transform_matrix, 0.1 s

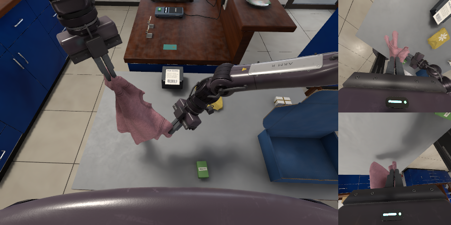R 400 -8 146, -30 57 -76, -92 -38 7, 2. L 431 153 410, -6 -11 -99, 57 -82 6, 3. Base. Head 0 57. Camera 126 0 704, 54 0 -84, 0 -100 0
right matrix: 0.253 -0.920 -0.297 0.400 -0.723 -0.385 0.574 -0.008 -0.642 0.070 -0.763 0.146; gripper: 0.002
left matrix: 0.816 0.575 -0.061 0.431 0.566 -0.816 -0.115 0.153 -0.115 0.059 -0.992 0.410; gripper: 0.003
base: 0.000 0.000 0.000
head: -0.001 1.000

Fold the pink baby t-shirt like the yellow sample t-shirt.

right matrix: 0.242 -0.933 -0.267 0.396 -0.769 -0.352 0.534 -0.024 -0.592 0.076 -0.802 0.157; gripper: 0.000
left matrix: 0.753 0.655 -0.062 0.425 0.644 -0.753 -0.133 0.160 -0.134 0.061 -0.989 0.407; gripper: 0.002
